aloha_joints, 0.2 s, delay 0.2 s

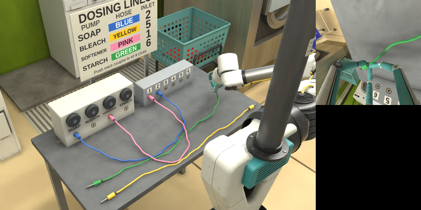R joints 80 75 -106 113 37 -65 -7, 597 -509 64, 47 -35 -81, 45 88 -12, 8, tips 0 -14 199, 2 7 195, -6 8 198. Torso joints 429. Base. Camera -304 490 1024, 63 -46 -63, -59 -81 0
[1.395, 1.313, -1.843, 1.980, 0.646, -1.135, -0.130, 0.05, 0.000, -0.014, 0.199, 0.002, 0.007, 0.195, -0.006, 0.008, 0.198, 0.429, 0.000, 0.000, 0.000]

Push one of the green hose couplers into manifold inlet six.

[1.418, 1.341, -1.848, 1.900, 0.761, -0.808, -0.626, 0.08, 0.000, 0.009, 0.191, -0.013, -0.007, 0.187, 0.015, -0.009, 0.187, 0.429, 0.000, 0.000, 0.000]
